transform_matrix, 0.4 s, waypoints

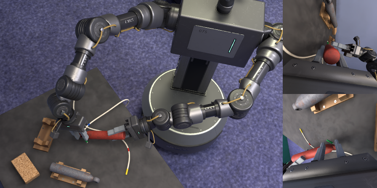R 641 -464 80, 11 39 -92, -10 -91 -40, 31. L 616 -343 99, 37 -86 -34, -2 -37 93, 35. Camera 1231 -226 1524, -50 -2 -86, -19 98 8
right matrix: 0.989 -0.098 0.115 0.641 -0.136 -0.913 0.385 -0.464 0.067 -0.396 -0.916 0.080; gripper: 0.031
left matrix: 0.928 -0.019 0.373 0.616 0.339 -0.373 -0.863 -0.343 0.156 0.928 -0.340 0.099; gripper: 0.035

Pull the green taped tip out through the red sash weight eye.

right matrix: 0.987 -0.103 0.126 0.648 -0.147 -0.899 0.412 -0.448 0.071 -0.425 -0.902 0.050
left matrix: 0.927 -0.023 0.374 0.615 0.342 -0.354 -0.870 -0.342 0.153 0.935 -0.321 0.102; gripper: 0.000
